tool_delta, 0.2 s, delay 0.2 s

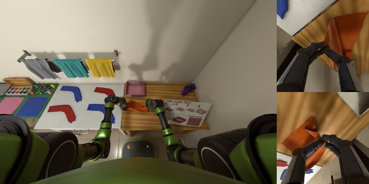R 106 890 365, -2 100 -2, 59 0 -81, 0, tips 0 -6 142, 12 6 144, -12 6 145. L -132 889 367, 24 95 -19, 62 0 79, 0, tips 0 6 146, 12 -4 148, -12 -5 147. Base. Head 0 57. Camera 1019, 0 84 54, 100 0 0

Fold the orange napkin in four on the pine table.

R474538536500503500500t500514493i500490496m500489495 L484463543500505500501t500476487i500520490m500519490 B500500500
